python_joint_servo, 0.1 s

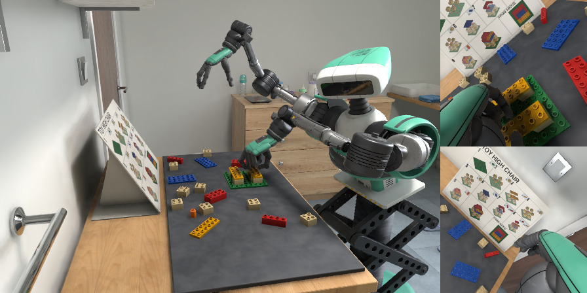R joints 143 54 -76 87 -92 103 -148, 541 -278 312, 0 -1 -100, 100 0 0, 96, tips 15 -12 123, 21 106 124, 4 106 125, -13 107 122, -28 104 102. L joints 119 26 -86 117 66 -85 79, 489 -44 47, 1 -1 -100, -97 22 -1, 12, tips 18 -28 106, 17 -66 108, 6 -45 63, -10 -43 56, -22 -42 51. Torso joints 121. Base. Camera 979 949 513, -33 -89 -32, -94 35 -1
right.servo_j([2.487, 0.941, -1.325, 1.517, -1.604, 1.790, -2.578])
right.gripper.move(0.096)
right.move_thumb(0.015, -0.012, 0.123)
right.move_index(0.021, 0.106, 0.124)
right.move_middle(0.004, 0.106, 0.125)
right.move_ring(-0.013, 0.107, 0.122)
right.move_little(-0.028, 0.104, 0.102)
left.servo_j([2.070, 0.462, -1.509, 2.035, 1.153, -1.477, 1.378])
left.gripper.move(0.012)
left.move_thumb(0.018, -0.028, 0.106)
left.move_index(0.017, -0.066, 0.108)
left.move_middle(0.006, -0.045, 0.063)
left.move_ring(-0.010, -0.043, 0.056)
left.move_little(-0.022, -0.042, 0.051)
torso.move(0.121)
base.move(0.000, 0.000, 0.000)

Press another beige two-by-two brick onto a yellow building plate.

right.servo_j([2.487, 0.940, -1.325, 1.518, -1.605, 1.790, -2.577])
left.servo_j([2.063, 0.593, -1.474, 2.098, 1.201, -1.410, 1.216])
left.gripper.move(0.013)
left.move_middle(0.006, -0.044, 0.069)
left.move_ring(-0.010, -0.040, 0.060)
left.move_little(-0.022, -0.041, 0.054)
